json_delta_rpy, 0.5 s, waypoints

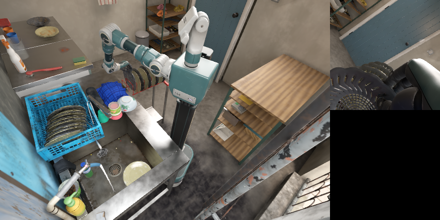R -177 -586 352, -45 29 -85, -89 -11 44, 0, tips 16 43 123, 21 58 124, 3 50 125, -12 49 122, -28 52 110. Base. Camera 771 194 1251, -61 -26 -75, -48 87 9

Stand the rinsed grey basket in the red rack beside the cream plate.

{"arm": {"position": {"x": 0.6, "y": 3.1, "z": -39.3}, "rotation": {"roll": -2.4, "pitch": 0.0, "yaw": 0.4}, "grip": 0.01, "thumb": {"thumb_x": -7.1, "thumb_y": 20.1, "thumb_z": -10.0}, "index": {"index_x": -0.7, "index_y": -11.0, "index_z": -4.2}, "middle": {"middle_x": 2.7, "middle_y": -17.0, "middle_z": -11.0}, "ring": {"ring_x": 0.0, "ring_y": 0.1, "ring_z": 0.1}, "little": {"little_x": 0.1, "little_y": 0.0, "little_z": 0.0}}, "base": {"forward": 0.2, "left": 0.1, "turn_left": 0.0}}
